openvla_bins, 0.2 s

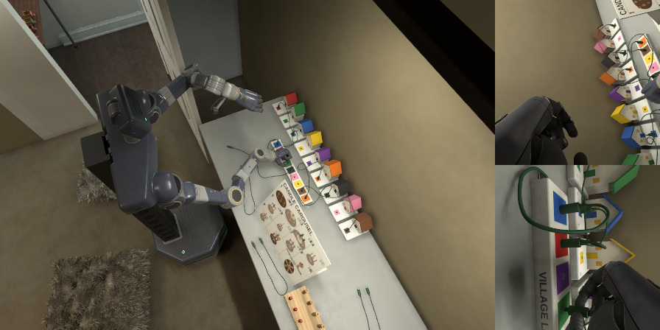R 230 -12 1749, 62 61 49, 55 -79 28, 1, tips 17 35 106, 18 57 108, 6 44 64, -10 43 56, -22 42 52. L 40 -273 1425, 43 -12 90, -78 -55 30, 11, tips 17 -28 106, 18 -65 108, 6 -43 75, -10 -40 66, -22 -39 60. Base. Camera 1607, -3 -45 -89

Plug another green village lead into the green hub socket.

128 129 129 129 128 128 0 129 132 124 129 125 124 128 129 127 128 128 128 128 128 128 128 128 128 128 128 128 30 128 128 128 128 128 128 128 128 128 128 128 128 128 128 128 128 128 128
